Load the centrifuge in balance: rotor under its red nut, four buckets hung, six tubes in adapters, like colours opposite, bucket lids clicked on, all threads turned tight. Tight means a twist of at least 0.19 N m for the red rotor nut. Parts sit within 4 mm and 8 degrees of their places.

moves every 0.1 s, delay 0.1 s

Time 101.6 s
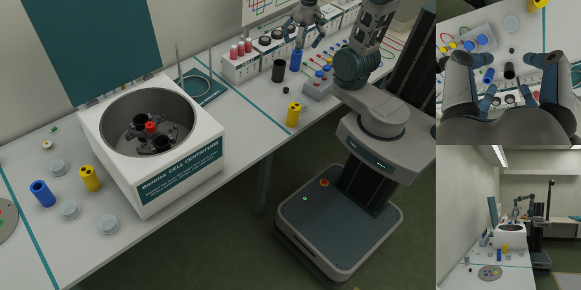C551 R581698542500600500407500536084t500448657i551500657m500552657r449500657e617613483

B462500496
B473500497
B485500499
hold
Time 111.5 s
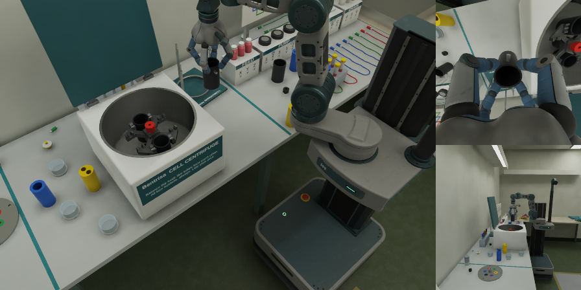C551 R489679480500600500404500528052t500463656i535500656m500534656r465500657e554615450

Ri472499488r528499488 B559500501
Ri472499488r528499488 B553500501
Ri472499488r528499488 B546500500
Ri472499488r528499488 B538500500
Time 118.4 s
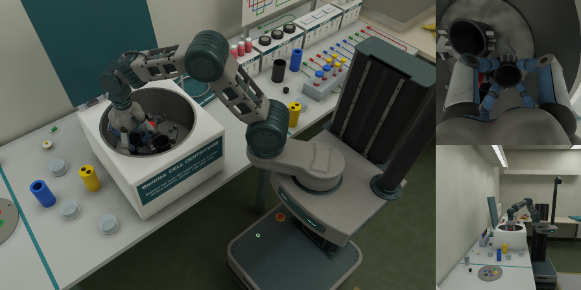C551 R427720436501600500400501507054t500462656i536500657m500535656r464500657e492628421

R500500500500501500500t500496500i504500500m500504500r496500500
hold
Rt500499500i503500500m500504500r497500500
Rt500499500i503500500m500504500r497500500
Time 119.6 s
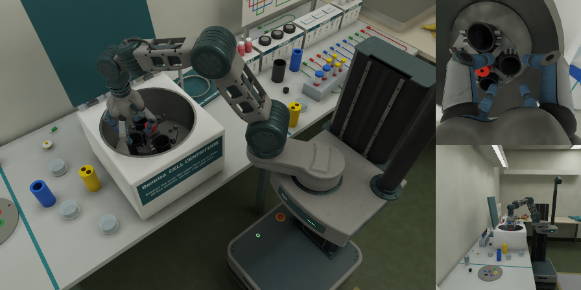C551 R431705438500600500400500509083t500449657i551500657m500550657r450500657e499623421

R535482533500505500500
R539486536500506500500
R539488536500506499500
R540490536500506499500
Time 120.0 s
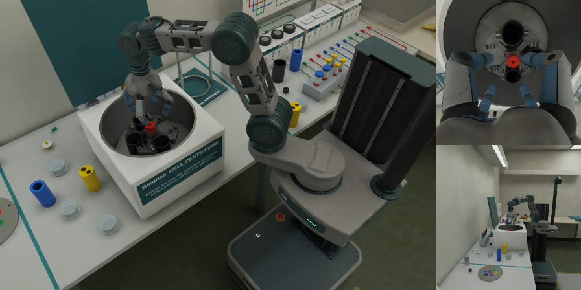C551 R444699451499600500401499516084t500448657i552500657m500551657r448500657e509619425

R540493537500506499500
R540496537500506500500
R541497538500506500500
R541498538500506499500
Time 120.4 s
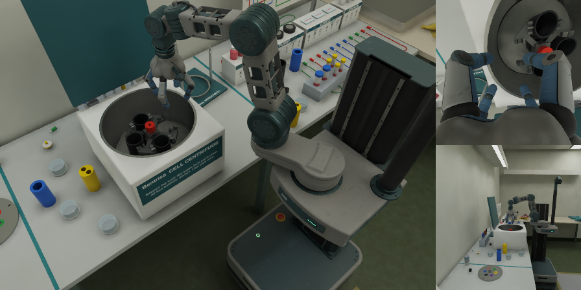C551 R463696469499600500403499526084t500448657i552500657m500551657r448500657e523615431

R540499537500506499500
R540501537500506499500
R540501537500506500500
R541501537500506500500
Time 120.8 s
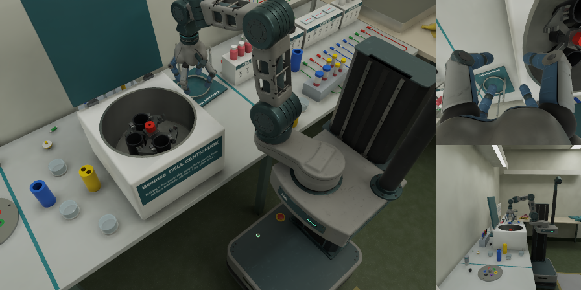C551 R481696485500600500406500534084t500448657i552500657m500551657r448500657e531614436

R540502537501506499500
R540503537501506499500e515501518
R540504537500506500500
R541504538500506500500
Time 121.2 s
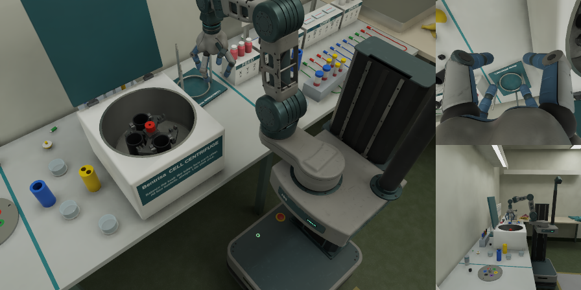C551 R496697499500600500409500541084t500448657i552500657m500551657r448500657e535615441

R540504538500506500500
R540504537501506500500
R541504537501506500500
R541504537500507499500
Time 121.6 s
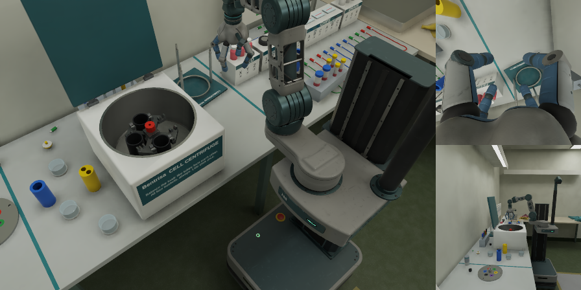C551 R513699515500600500413500549084t500448657i552500657m500551657r448500657e541616450

R540505537500507499500
R540506538501506500500
R540509537501506500500
R539513536500506500500
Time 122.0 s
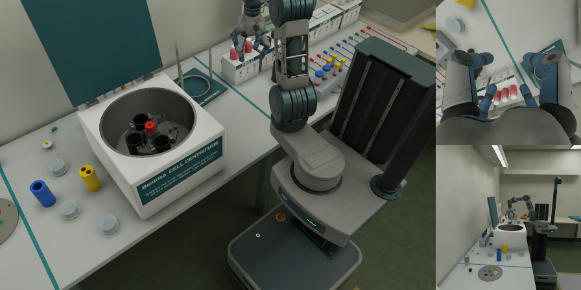C551 R530701531500600500418500557084t500448657i552500657m500551657r448500657e546619462

R537518535500506500500
R536522533501505500500
R535526532501505500500
R534530531501505500500
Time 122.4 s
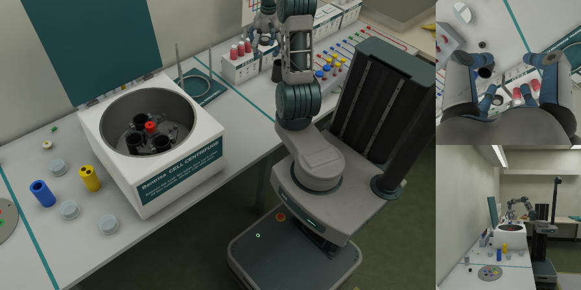C551 R546709546500600499423500563084t500448657i552500657m500551657r448500657e553625475

R533533530501505500500
R532533530501505500500
R529532527501504500500
R525530523501504500500
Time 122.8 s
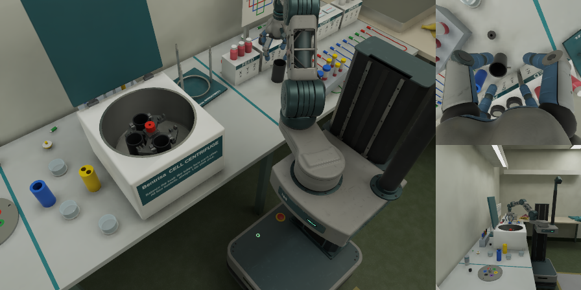C551 R560723559500600499428500569084t500448657i552500657m500551657r448500657e560635489

R517527516
R507524508
R501518503
hold
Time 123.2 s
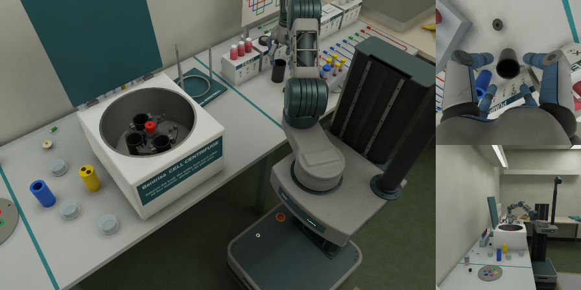C551 R566735565500600500429500571084t500448657i552500657m500551657r448500657e565646497

hold
R500499499
hold
hold
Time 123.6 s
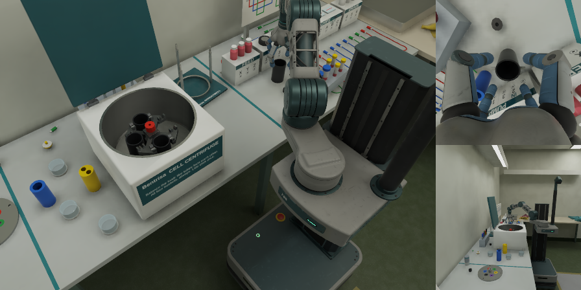C551 R566736565500600500429500571084t500448657i552500657m500551657r448500657e565646497

R500500500
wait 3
R500501500t500505500i495500500m500495500r505500500
R501503499
R501505499500501500500t500505500i495500500m500495500r505500500
R501505500t500505500i495500500m500495500r505500500
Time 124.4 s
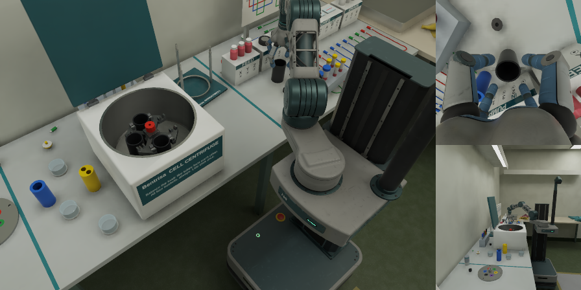C551 R566737564500600500430500571075t500453657i547500658m500547657r453500658e565646497

R500505500t500505499i492500499m500492499r508500499
R500505500t500502500i497500500m500497500r503500500
R500505500t500507499i489500498m500489498r511500498
R500506500t500500501i501500500m500501500r499500500
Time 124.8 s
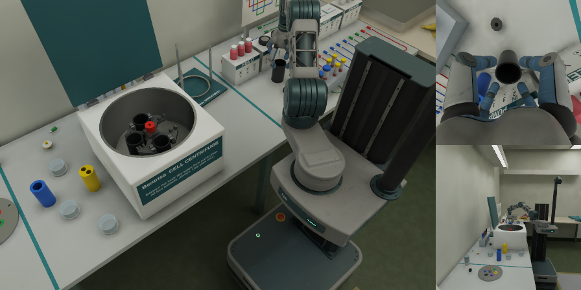C551 R566739565500600500430500571066t500457657i542500657m500542657r458500657e565647497

R500506500
R500505499i505500501m500505501r495500501
R500503500t500505500i496500501m500497501r504500501
Ri496500500r504500500
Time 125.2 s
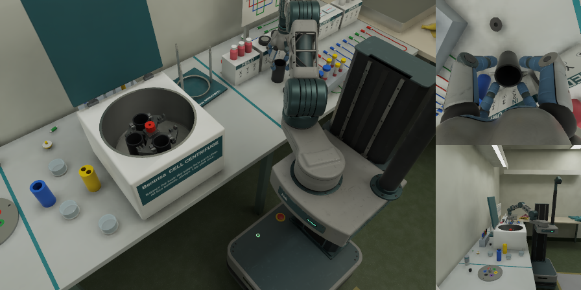C551 R566741564500600500430500571066t500457658i543500657m500542657r458500657e565648498

Rt500506500i495500500r505500500
R500500500t500505500i495500500m500495500r505500500
Rt500505498i492500498m500492498r508500498
Rt500512495i481500493m500481493r519500493
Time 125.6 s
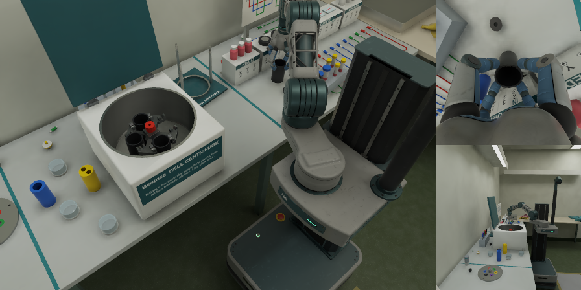C551 R566741565500600500430500571055t500464658i537500658m500537658r463500658e565648498

Rt500518492i472500488m500472488r527500488
Rt500516494i474500489m500474489r525500490
Rt500517493i473500488m500472487r526500488
R500492499t500518493i472500487m500471487r527500488
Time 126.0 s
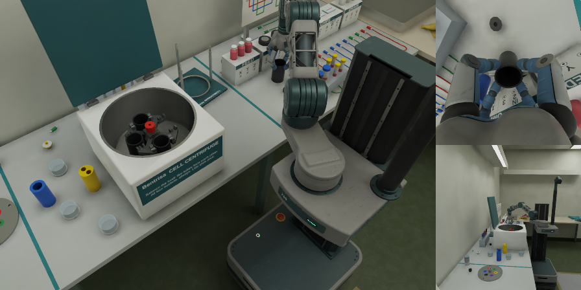C551 R566742565500600500430500571051t500465656i536500657m500536657r465500657e565648498

R500478499
R497463497500501500500
R492452493500502500500e497477486
R486449487500503499500e494472481
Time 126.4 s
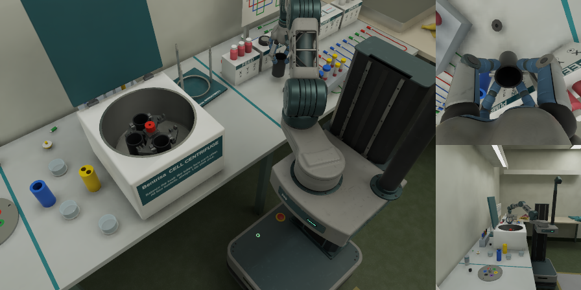C551 R565728563500600500431499572051t500465656i535500657m500536657r465500657e564641494

R481450481499504500500e490473477
R477453477499505500500e487474474
R474454476499506500500
R473455475500506500500
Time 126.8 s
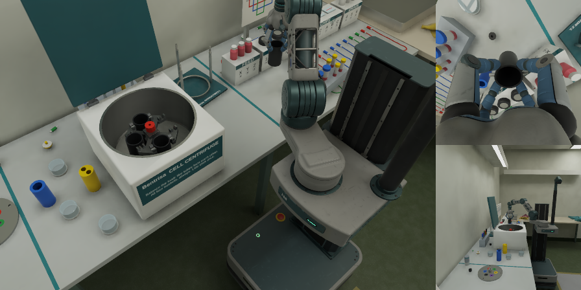C551 R557710556500600500435500576051t500465656i535500657m500536657r465500657e560632486

R474456474500506500500
R472459472499506500500
R469461471499507500500
R467466469499507500500
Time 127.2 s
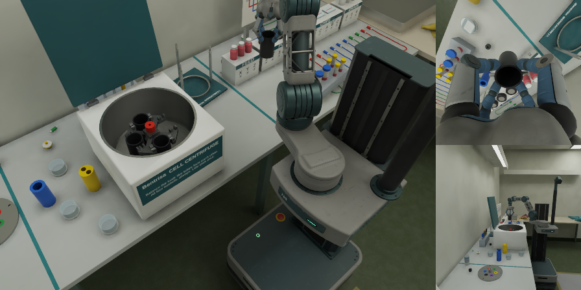C551 R546692545500600501443500582051t500465656i535500657m500536657r465500657e554623474

R464472466499508500500
R462480464499509500500
R460486462500509500500
R459491461500509500500
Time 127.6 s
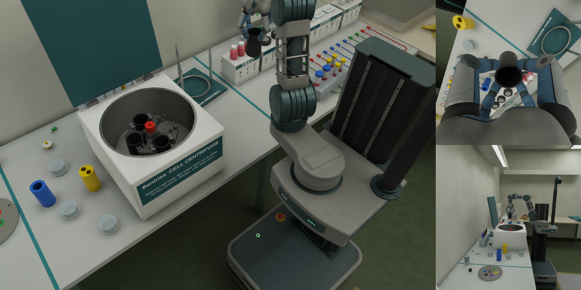C551 R528681528500600501455500589051t500465656i535500657m500536657r465500657e545617457

R459493461499509500500
R459495461499509500500
R460496461499509500500e490496473
R459495460500509500500
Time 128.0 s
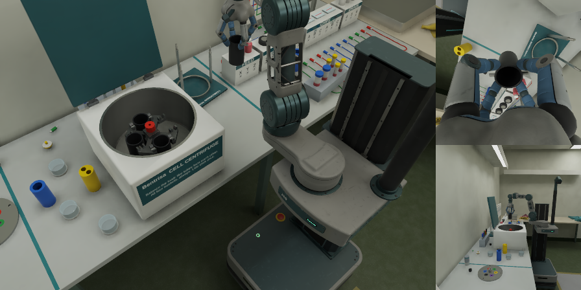C551 R513679513501600500466500594051t500465656i535500657m500536657r465500657e540615448

R459495461500509500500
R459495461500509501500
R459496461499509501500
R460496461499510500500
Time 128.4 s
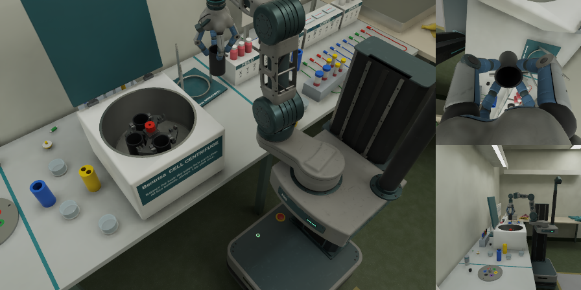C551 R495677496500600501479499598051t500465656i535500657m500536657r465500657e535614437

R459497461500510500500
R459497461500509500500
R459498461500509500500
R460501462500509500500
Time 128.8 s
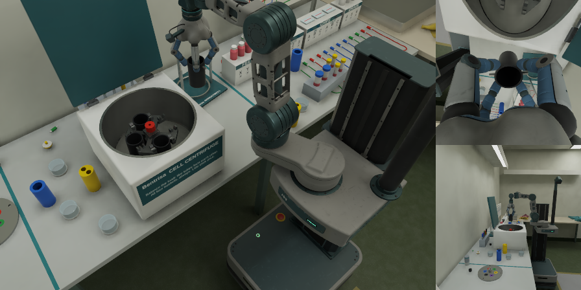C551 R478676479500600500493500600051t500465656i535500657m500536657r465500657e529614429

R460505461500509501500
R461509462500509501500
R462514464500508500500
R468522471500507500500e484503494
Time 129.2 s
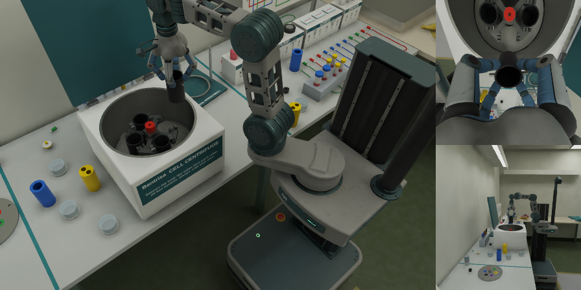C551 R461679463500600500507500600051t500465656i535500657m500536657r465500657e521615422

R480532481500505501500
R491535491
R497530497
R500520499
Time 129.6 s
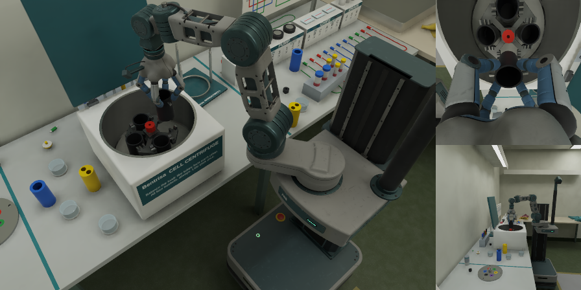C551 R453692456500600500513500599051t500465656i535500657m500536657r465500657e515616420

R501509500
hold
Rt500517494i472500487
hold
hold
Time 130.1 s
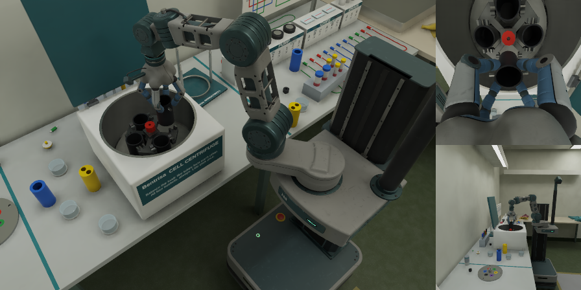C551 R453696456500600500513500599051t500465656i535500657m500536657r465500657e515616421

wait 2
R500500501500502500500
R500502502500504500500
R500504502500504500500
R500505501
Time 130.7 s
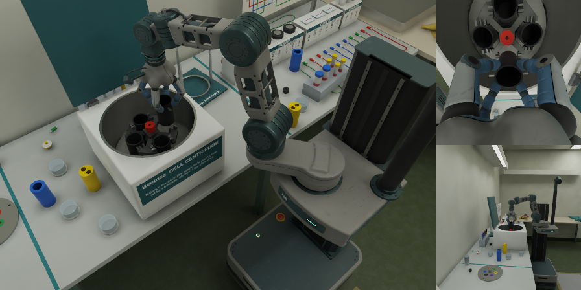C551 R453697456500600500516500599051t500465656i535500657m500536657r465500657e515616421

R500505500500501500500
R500505500
R501504500
R501502500
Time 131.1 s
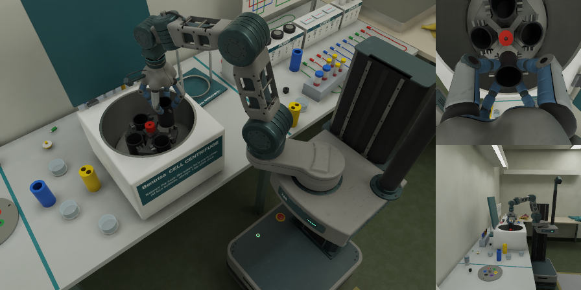C551 R453699456500600500518500598051t500465656i535500657m500536657r465500657e514617421

hold
hold
R500502500
R499505500
R500512499
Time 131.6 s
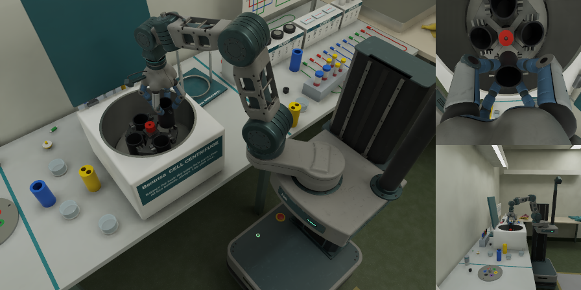C551 R453700456500600500518500598051t500465656i535500657m500536657r465500657e514617421

R500519499
R500523500
R500525500
R501526500
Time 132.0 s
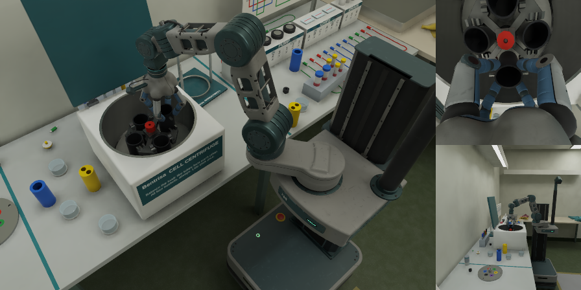C551 R453708456500600500518500598051t500465656i535500657m500536657r465500657e512618422

R500524500
R500521499
R500518499t500513496i478500492m500478491r521500492
R500510500t500504499i492500498m500492498r507500498
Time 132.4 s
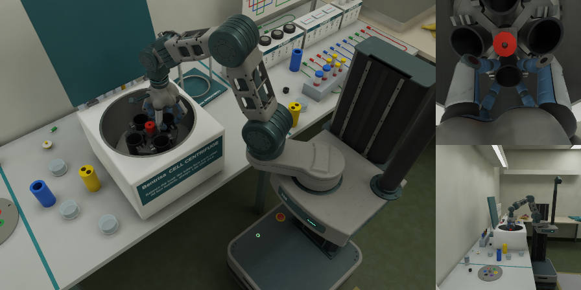C551 R453719456500600500518500598051t500465656i535500657m500536657r465500657e508619424

Rt500499500i501500500m500501500r499500500
Rt500497500i503500500m500503500r497500500
Rt500495500i505500500m500505500r495500500
Rt500494500i506500500m500506500r494500500
hold
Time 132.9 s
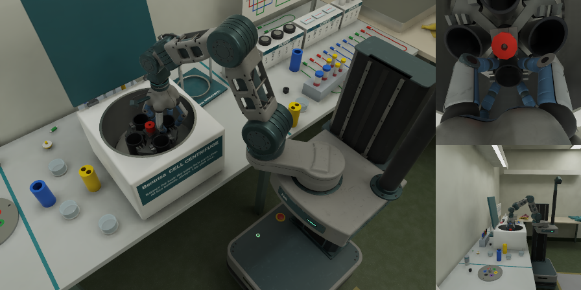C551 R453720456500600500518500598058t500462657i539500657m500539657r462500657e507620424

hold
Ri501500500m500501500
R500498499
R500488499
